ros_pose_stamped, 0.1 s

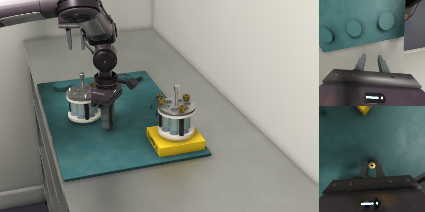R 457 -107 35, 0 0 -100, -65 -76 1, 20. L 450 332 131, 0 0 -100, -96 29 0, 35. Base. Camera 173 -1420 748, 29 85 -44, 95 -32 0
right_pose: {position: {x: 0.4570, y: -0.1069, z: 0.0353}, orientation: {x: 0.939, y: -0.344, z: -0.002, w: 0.003}}
right_gripper: {position: 0.0196}
left_pose: {position: {x: 0.4496, y: 0.3321, z: 0.1314}, orientation: {x: 0.595, y: -0.804, z: 0.000, w: 0.002}}
left_gripper: {position: 0.0353}
base: {forward: 0.0000, left: 0.0000, turn_left: 0.000}

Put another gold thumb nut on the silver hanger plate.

right_pose: {position: {x: 0.4556, y: -0.1052, z: 0.0723}, orientation: {x: 0.940, y: -0.342, z: -0.002, w: 0.003}}
right_gripper: {position: 0.0000}
left_pose: {position: {x: 0.4493, y: 0.3320, z: 0.1315}, orientation: {x: 0.595, y: -0.804, z: 0.000, w: 0.002}}
base: {forward: 0.0000, left: 0.0001, turn_left: 0.000}
